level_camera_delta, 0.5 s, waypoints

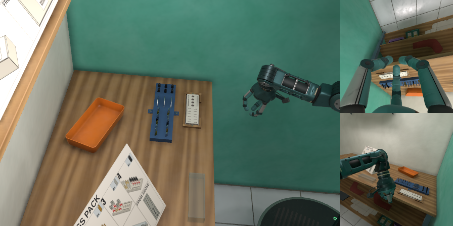R 404 1178 1238, -25 97 8, -73 -13 -67, 16, tips 0 -18 153, 13 8 153, -13 8 153. Base. Camera 1292, 4 70 71, 100 -6 0

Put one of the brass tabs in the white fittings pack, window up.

R500500500500500500484t500520490i476486484m525486484 B501500500
